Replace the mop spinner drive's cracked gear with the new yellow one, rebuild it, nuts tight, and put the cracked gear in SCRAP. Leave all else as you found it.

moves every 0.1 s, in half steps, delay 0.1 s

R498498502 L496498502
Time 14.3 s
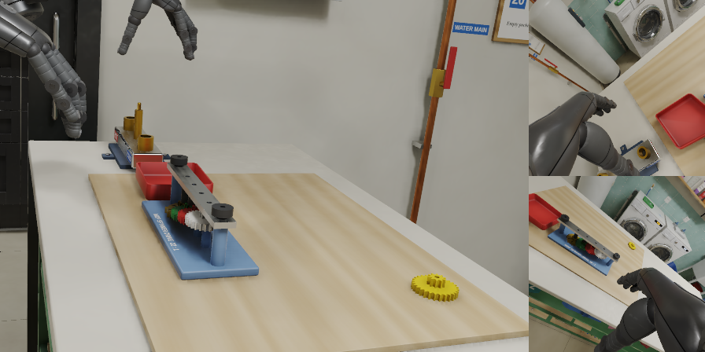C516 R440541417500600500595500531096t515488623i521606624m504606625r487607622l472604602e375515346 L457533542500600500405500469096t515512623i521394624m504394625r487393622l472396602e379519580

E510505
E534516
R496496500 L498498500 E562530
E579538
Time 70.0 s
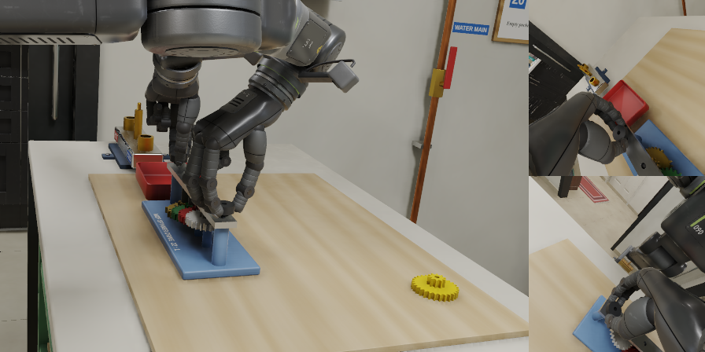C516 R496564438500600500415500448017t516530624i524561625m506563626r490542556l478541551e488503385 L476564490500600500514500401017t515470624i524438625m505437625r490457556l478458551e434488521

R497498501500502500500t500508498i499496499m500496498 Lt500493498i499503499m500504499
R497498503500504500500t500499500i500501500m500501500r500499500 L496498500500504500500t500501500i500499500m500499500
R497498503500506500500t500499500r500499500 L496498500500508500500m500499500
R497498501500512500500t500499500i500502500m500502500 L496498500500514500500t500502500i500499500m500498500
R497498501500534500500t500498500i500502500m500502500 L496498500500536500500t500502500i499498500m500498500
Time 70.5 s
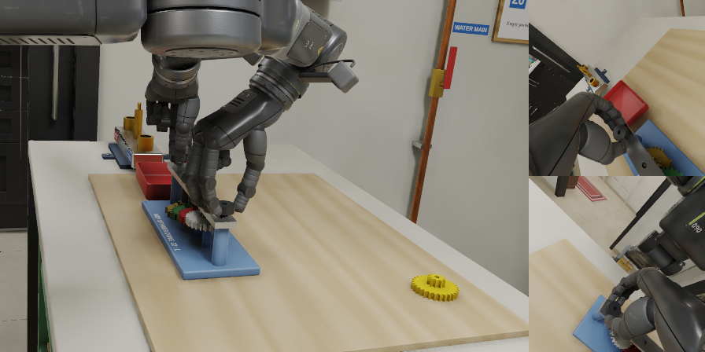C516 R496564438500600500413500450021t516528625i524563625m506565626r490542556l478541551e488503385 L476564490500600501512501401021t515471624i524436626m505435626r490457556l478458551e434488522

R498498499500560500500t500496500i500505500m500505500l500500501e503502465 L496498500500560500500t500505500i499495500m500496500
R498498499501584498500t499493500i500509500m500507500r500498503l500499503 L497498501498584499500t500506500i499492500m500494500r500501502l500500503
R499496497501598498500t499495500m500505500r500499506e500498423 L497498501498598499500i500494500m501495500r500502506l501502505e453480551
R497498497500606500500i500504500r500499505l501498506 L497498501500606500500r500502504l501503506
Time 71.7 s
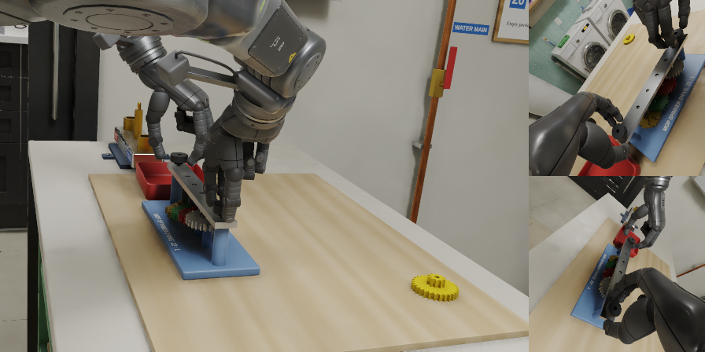C516 R496564438500600500479500598036t515521625i524573625m507572626r490540565l478539559e481495344 L475564490499600501402499520035t515478624i523428626m506428626r490460566l478460559e403484550

R497500501500556500500e483422517 L501498503498554499500l500501501
R497498501500550500500 L499498502500550500500e495530513
R496496499500548500500e484434530 L497498501500548500500e494560521
R494496498500548500500e492468516 L498498499500550500500e497576520
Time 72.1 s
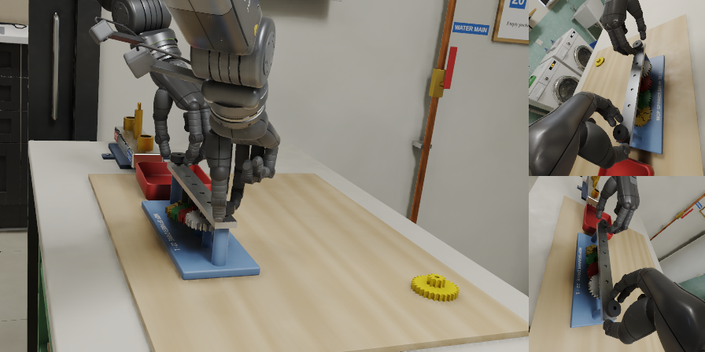C516 R496565438500600500520500598036t515521625i524573625m507572626r490540566l479540559e477481346 L476564491500600500418499557035t515478624i523429626m506428626r490460566l479461560e401486551

R496498500500548500500e503510497 L498496499501550498500e502572516
R498500499500550500500e514544486 L498498499501550498500
R501498498500564500500e519552494 L498498499500562500500
R501496498500584500500 L501498498500582500500
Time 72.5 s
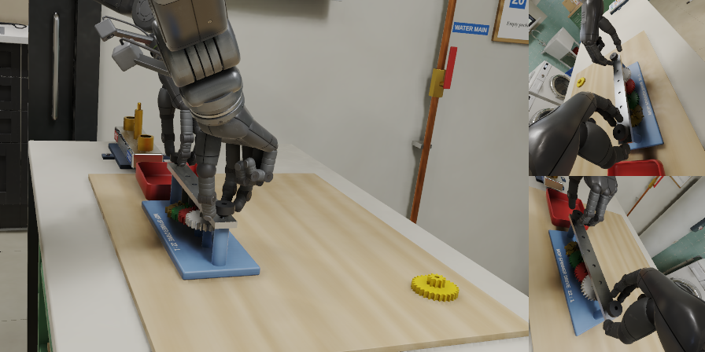C516 R495565438500600499552501586036t515521625i524573625m507572626r490540566l479540559e477481347 L475564491500600500443500582035t515478624i523429626m506428626r490460566l478461560e401499554

R499496502500598500500 L499500497500598500500
R499496504501606498500e524494588 L500498500500606500500e572528457
R497498503501610498500 L499498502500610500500
R497498501498612499500e517492613 L498498499500612500500e583508435
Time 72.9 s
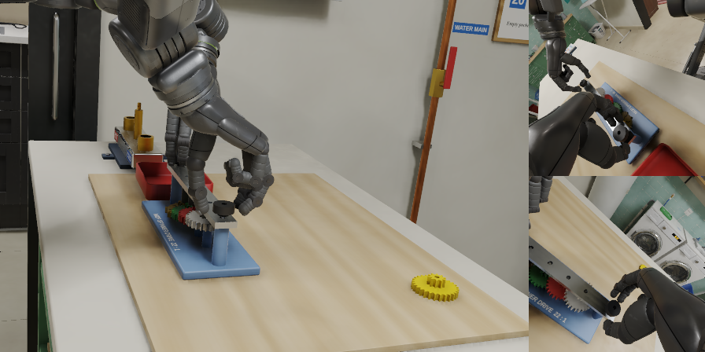C516 R496564438499600500593500536036t515521625i524573625m507572626r490540566l479540559e482485356 L476564491500600500504500600035t515478624i523429626m506428626r490460566l478461560e412507549

R498498499497612501500 L497498497500612500500e581498428
R498498499497610501500e504498602 L499498497503610499500e571488426
R496500499500600500500e499502587 L498498499503600499500
R496498500500588500500 L498498499502588501500
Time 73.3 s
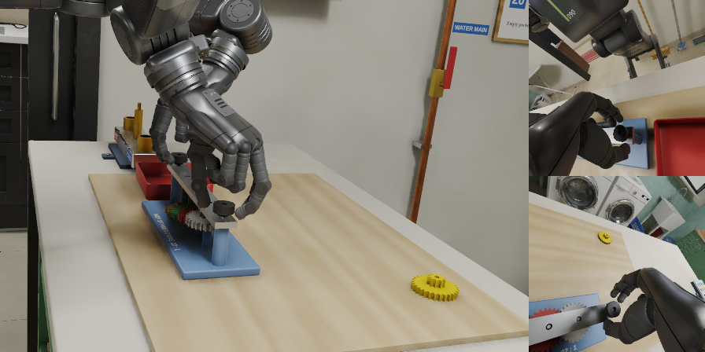C516 R496564438500600500591500460036t515521625i524573625m507572626r490540566l479540559e484484377 L476564491500600499574500568035t515478624i523429626m506428626r490460566l478461560e428508536

R496498499498558499500 L498498499502558501500
R498498499498526499500 L498498499502526501500
R498498499500506500500
hold
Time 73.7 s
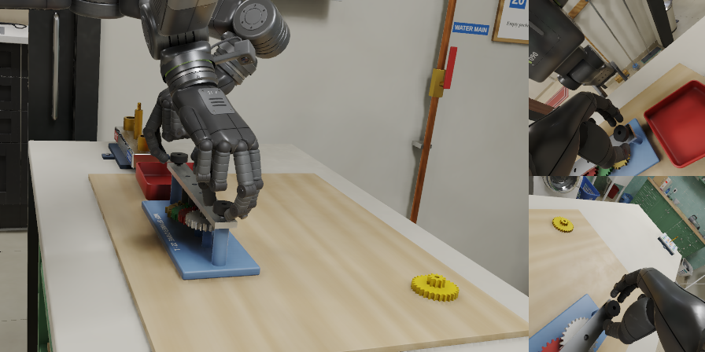C516 R496564438500600500566499424036t515521625i524573625m507572626r490540566l479540559e484485387 L476564491500600499595501530035t515478624i523429626m506428626r490460566l478461560e434507528

hold
Rt500504500i499496500m500495500 L501498498501498498500t500497501i500504500m500505500
R500498500500498500500t500506500i499495500m500494500 Lt500496501i500506500m500506500
R500498500500496500500i500495500m500494500 L500498500501496498500t500495500m500506500
R500498500500496500500t500505500i500495500m500494500 Lt500494500i500506500m500506500
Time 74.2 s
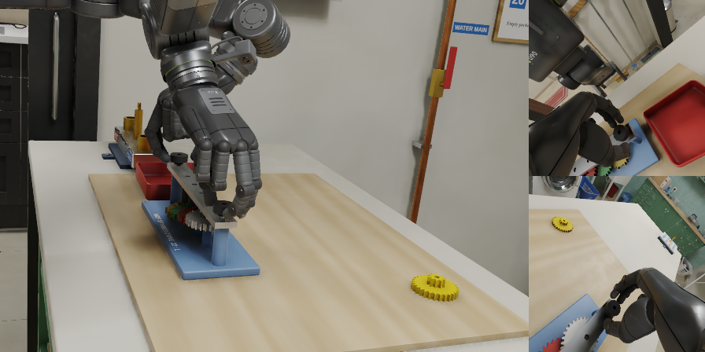C516 R495564439500600500566500425030t515524625i524570625m506568626r490540566l479540559e484485386 L476564491500600500595500531029t515476625i523432626m506432626r490460566l478461560e434507528

R498498499500496500500t500505500i500495500m500494500 L498498499500496500500t500494500i500506500m500506500
R498498499500492500500i500495500m500498499 L498498499500492500500t500495500i500501500m500501500
R498498499500466500500t500499500 L498498499500466500500t500496499i500503499m500503499e490496515
R498498499500438500500t500508498i499496499m500494498r500500499e497484463 L498498499500438500500t501488496i499507497m499507496r500500498l501499498
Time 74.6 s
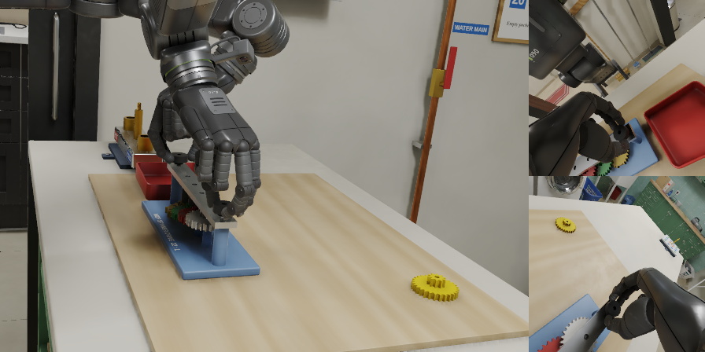C516 R496564438500600500569500427021t515528625i524565626m507564627r490540566l479540559e484485386 L476564491500600500594500534021t515472625i524435626m507436627r490460566l478461560e433507529

R496498499500414500500t501516495i499493498m499490497r500500497l500500498 L497498501500414500500t502481493i498511496m499511495r500500497
R496498499500400500500t502523492i498490496m499488495e496486419 L497498501501400498500t503479492i498512496m499512495l501500497e441502565
R496498499502392501500r500500497l501500497 L497498501499392497500r500500497l501500497
R496496499502390501500i498489497m500489496r500500497e488500392 L496496500499388497500r500500497e420490568
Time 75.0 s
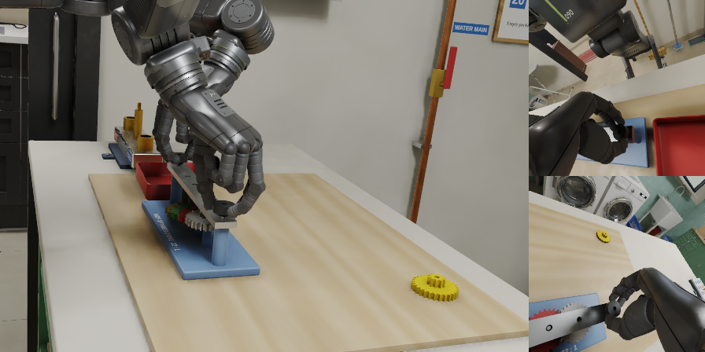C516 R496564438500600499597500476018t516530624i524564626m506562626r490540563l479540558e484482374 L476564491500600501561499579018t514470624i524436625m506437625r490460564l479461558e425507538

R498496499500390500500t501521493i499488497l501501498 L496496500498388499500r500500497l500500498
R498496499500392500500t500521493r500500497l500500498 L498496499498392499500t504480494m500510496r500500497l500500498e426474547
R496498499502398501500i499488496l500500498e481530409 L498496499499400497500
R496498499502408501500r500501497l500500498 L496496499501410498500t504479493r500499497l500499498
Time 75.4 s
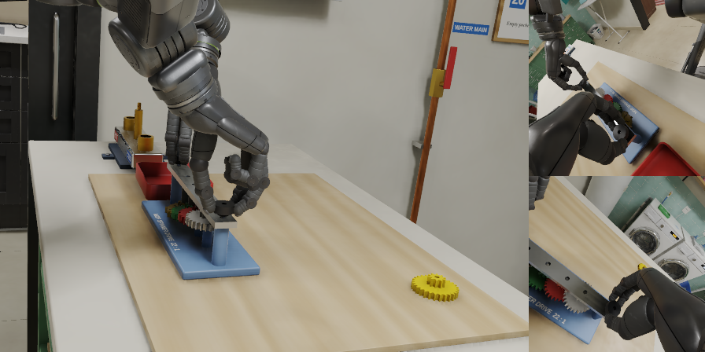C516 R496564438500600499586501551018t516530624i524564626m506562626r490540561l479540555e480484353 L476564491500600501487499599018t514470624i524437625m506438625r490460560l479461555e409504551

R497498497502420501500 L496496499498422499500
R498498499500432500500t500521493r500501498l500501498 L498496499498432499500e479446498
R498498499500438500500e499514487 L498498499500438500500r500499498l500499498
R498498499500442500500e506546483 L496498499502440501500e496446488
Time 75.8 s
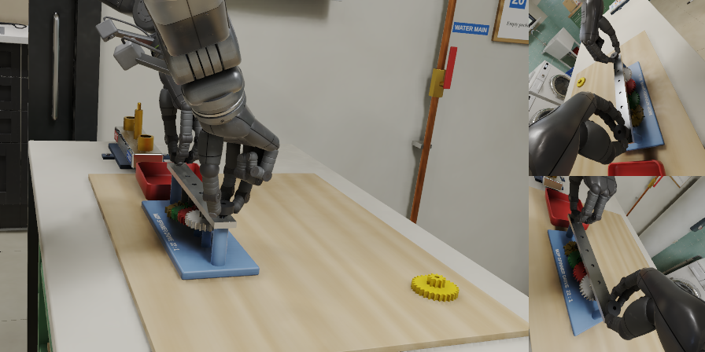C516 R496564438500600499543501590018t516530624i524563625m506562626r490541558l479540553e478486344 L476564491500600500435500576018t515470624i524437625m506438625r490459558l479460553e401495554

R500498500502440501500r500501499l500501499e511568483 L496498499500440500500e498480495
R499498497500436500500e512576492 L497498497500438500500i498512496r499499499l500499499e500514504
R498496499500430500500 L496498499500430500500e509530505
R498498499500420500500r499501499 L498498499500418500500
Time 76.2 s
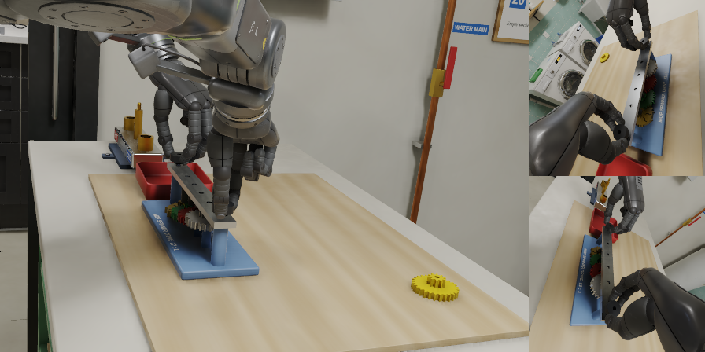C516 R496564438500600500502500600018t516530624i524563625m506562626r490542556l478542551e479498341 L475564491500600501409500542018t514470624i524437625m506438625r490458556l478459551e400489553

R499498497500408500500 L499498497501406498500
R499498497500400500500 L499498497501398498500
R500498500500392500500e530522584 L501498498500392500500e586492443
R500498500500388500500 L501498498500388500500
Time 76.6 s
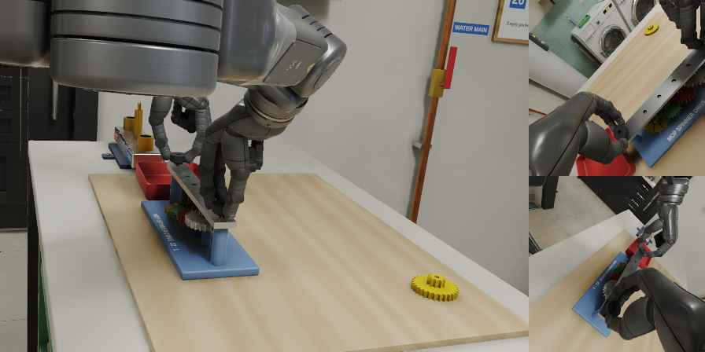C516 R496564438500600499443500582018t516530624i524563625m506562626r490542556l478542551e484507349 L475564491500600500402500480018t515470624i524437625m506438625r490458556l478458551e408493549

R498498499500386500500e520504604 L501498498502386501500e588488420
R498500499500386500500e514494604 L501498498502386501500e582494420
R500498500501390498500e507486599 L501496498502388501500
R498498499499394497500 L499498497502392501500e554494431
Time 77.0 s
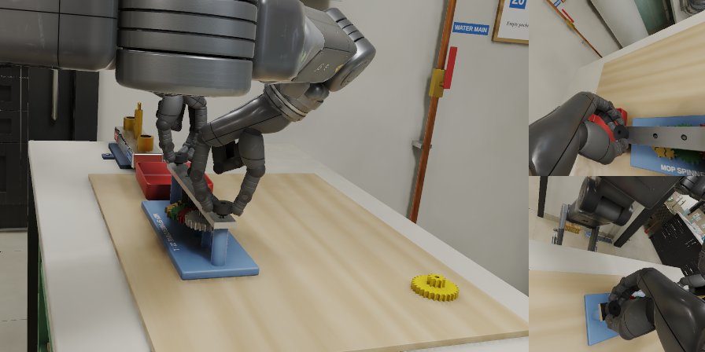C516 R496564438499600500401499517018t515530624i524563625m506562626r490542556l478542551e488508370 L476564491501600500445500417018t515470624i524437625m506438625r490458556l478458551e425490535

R498498499499406497500e496484571 L499498497501406503500e541482432
R498496499498430499500e495472554 L499494497499428502500e526474448
R498488499498462499500 L499486497500460500500e510472468
R498484499 L496484499500486500500e502480484
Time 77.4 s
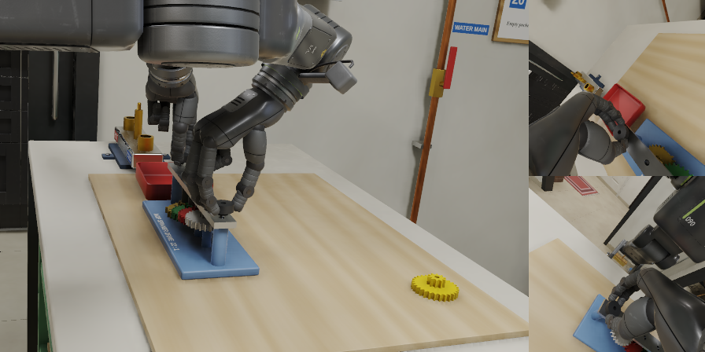C516 R496564438499600500412499453018t515530624i524563625m506562626r490542556l478542551e488505384 L476564490501600501507500400018t515470624i524437625m506438625r490458556l478458551e434487522

R498488499501498498500 L496488499e500492494
Le500500500
L498498499499500502500
hold
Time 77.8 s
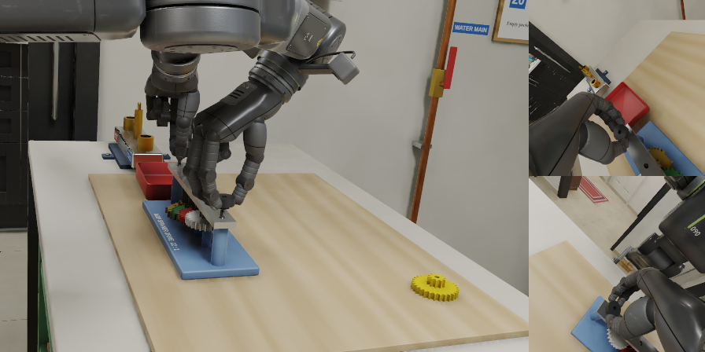C516 R496562438500600500415500448018t515530624i524563625m506562626r490542556l478542551e488503385 L476562490501600501513501401018t516470624i524437625m506438625r490458556l478458551e434485520

R498498499500502500500 L498498499
R502488488500518500500 L502488507500512500500t502479493m500508497r500499500
R508478473500540500500 L510478519500528500500
R519476445500554500500e501488425 L524476539500538500500
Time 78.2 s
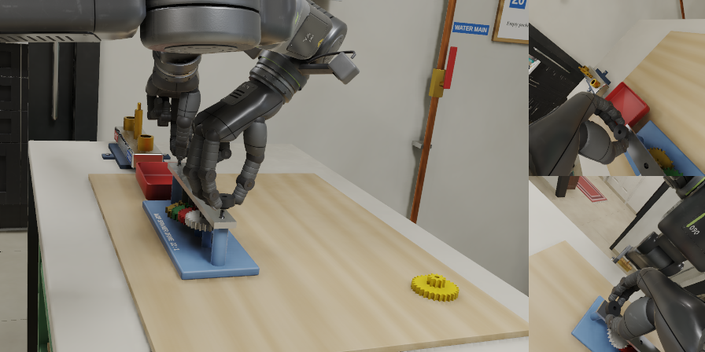C516 R496562438500600500412500452018t515530624i524563625m506562626r490542556l478542551e488503384 L476562491500600501511501401018t516470624i524437625m506438625r490458556l478458551e433484521

R528486421500556500500e497490407 L535484559500540500500
R532508410500556500500e492502398 L546490575500540500500
R530536415500554500500 L551496584500540500500
R521560439500556500500t502521493i497488496r500501500 L556500590501540498500
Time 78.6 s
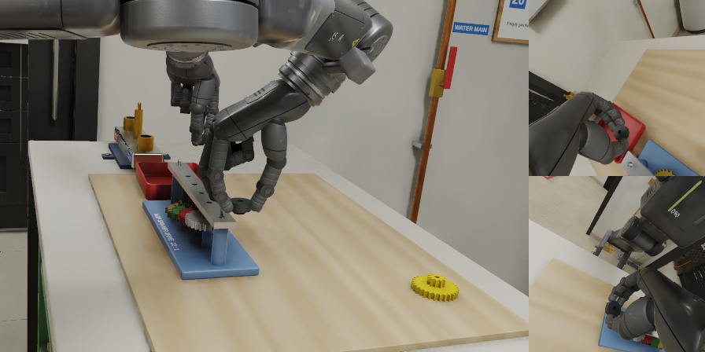C516 R501560423500600500401500489018t515530624i524563625m506562626r490542556l478542551e488501366 L483558502500600500483500401018t515470624i524437625m506438625r490457556l478458550e427482529

R510580469500554500500 L552510588501540498500e467514541
R501582492500554500500 L545526579501538498500
R498574499500554500500e491532467 L537544566500538500500
R498554499500538500500e494518481 L521564540500540500500
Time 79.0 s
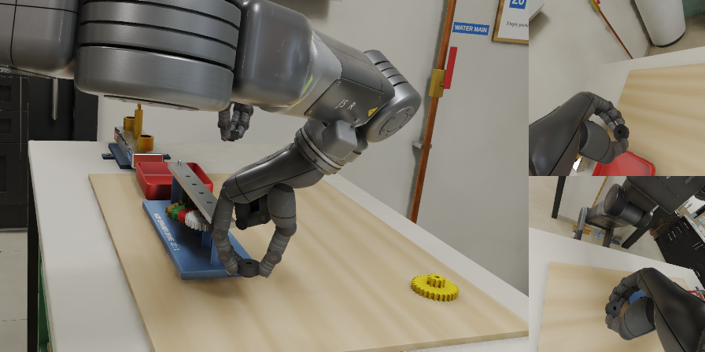C516 R505575415500600500404500528018t515530624i523563625m506562626r490543556l478542551e485510353 L495561520500600501456501410018t515470624i524437625m506438625r490457556l478458550e420485537

R496534499 L508578518501540498500
R497516501 L499578502499540497500
R497504501e501506503 L496568499498538499500e486552525
L498548499500526500500e488546519
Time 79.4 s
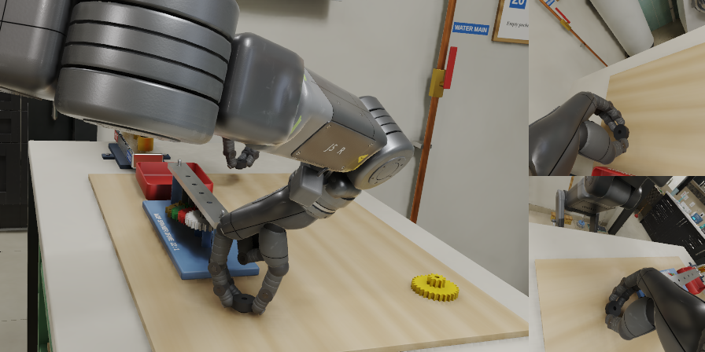C516 R505584415499600500410499544018t515530624i523563625m506562626r490543556l478542551e484513350 L498576525500600501432500427018t515470624i524437625m506438625r490457556l478458550e418494543

L498530499e500530506
L500512500
Lt501479493
L498498499
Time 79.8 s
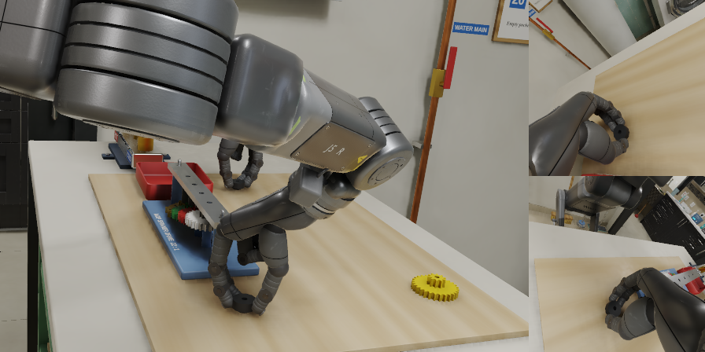C516 R505584415500600500410500544018t515530624i523563625m506562626r490543556l478542551e484513350 L498583525500600501424500435018t515470624i524437625m506438625r490457556l478458550e417500545

hold
hold
Rt501513497i499493498m500494498 Lt501487496i499507498m500505498
Rt500502500i500499500m500499500 Lt500498500i500501500m500501500
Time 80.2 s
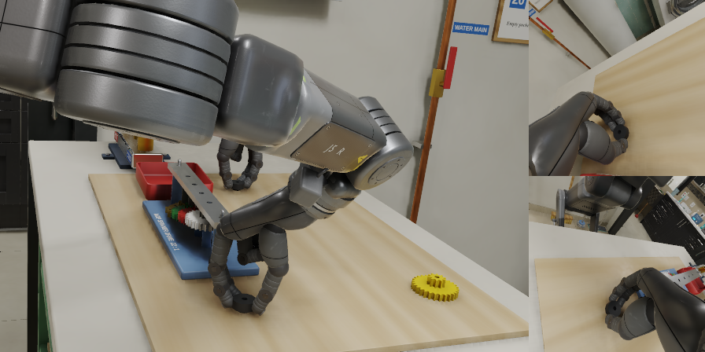C516 R505584415500600500410500544018t515530624i523563625m506562626r490543556l478542551e484513350 L498583525500600501424500435018t514470624i524437625m506438625r490457556l478458550e417501545

Rt500499500i500501500m500501500 Lt500501500i500499500m500499500
Rt500499500i500502500m500502500 Lt500501500i500498500m500499500
Rt500499500i500502500m500502500 Lt500501500i500498500m500498500
R498496499t500498500i500503500m500503500 L498494499t500502500i500497500m500497500
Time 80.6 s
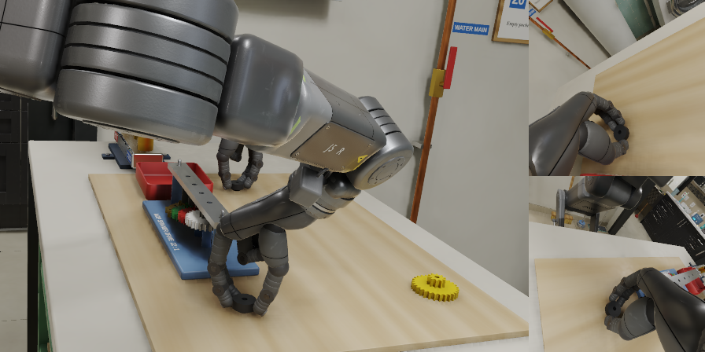C516 R505584415500600500410500544022t515527625i523565626m506564626r490543556l478542551e484513350 L498583525500600501424500435022t514472624i524435625m506436626r490457556l478458550e417501545

R498480499t500493500i500507500m500509500r500498502l500499502 L498478499t500507500i500493500m500491500r500502502l500501502
R498458499t500488499i500512499m500513499r500497504l501498503 L498458499t501512500i500488500m500487500r500501504l500501503
R497434501t500485500i500515500m500516499r500498506l501498506 L498434499t501512500i500488500m500487500r500503505l501502506
R497422501500504500500t500488500i500512500m500512500l500500504e495464490 L497418497r500501506l501501503e483458504
